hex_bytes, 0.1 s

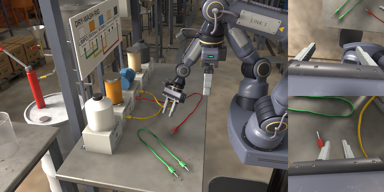R 86 708 1013, -35 88 -32, -68 0 73, 32. L 181 363 680, 0 100 0, 23 0 97, 110. Base. Camera 1623, -2 51 86, 100 5 0

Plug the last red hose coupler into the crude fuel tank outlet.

8077388368487FF76EB55800800800800800800000800800800
